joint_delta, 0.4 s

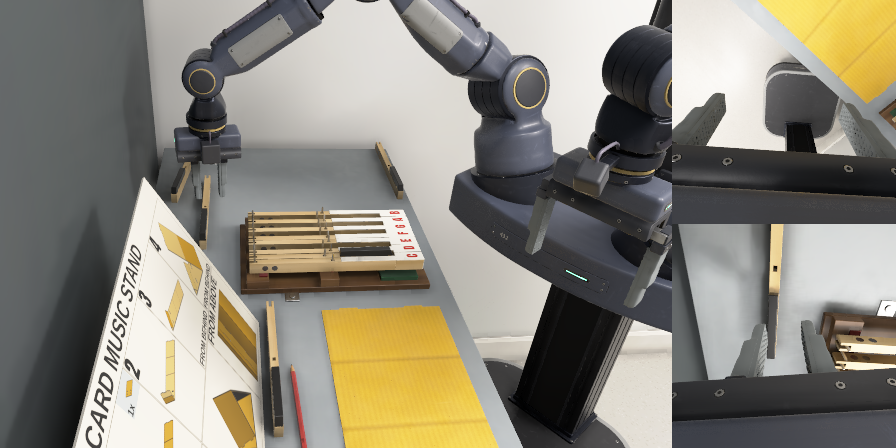R joints 19 46 -28 71 4 54 77, 486 -518 865, 0 0 -100, -90 43 0, 32. L joints -26 19 -9 100 -17 68 24, 428 145 1057, 0 0 -100, 0 -100 0, 110. Torso joints 530. Base. Camera 1021 337 1444, -60 -59 -54, -73 68 7

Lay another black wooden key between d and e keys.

R522547488458532494568500 B500500500
